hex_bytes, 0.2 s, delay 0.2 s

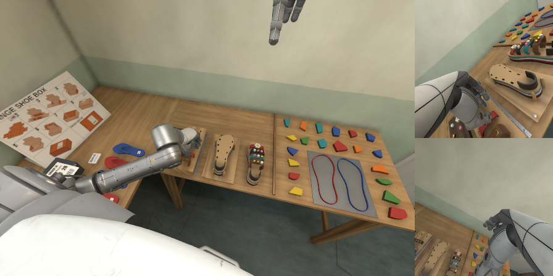R 139 140 399, 0 100 0, 41 0 91, 104, tips 9 -10 133, 25 112 135, 7 113 135, -11 113 131. L -64 656 453, 2 100 4, -55 4 -83, 25, tips 15 -30 134, 26 -71 135, 6 -71 135, -11 -44 71. Base. Head 24 52. Camera 762, 0 79 62, 100 0 0

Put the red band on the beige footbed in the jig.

80080080080080080000080080080080080080080080080080080080075E80983F8057FD685C26800800800800800800800800800800800800800800800800800
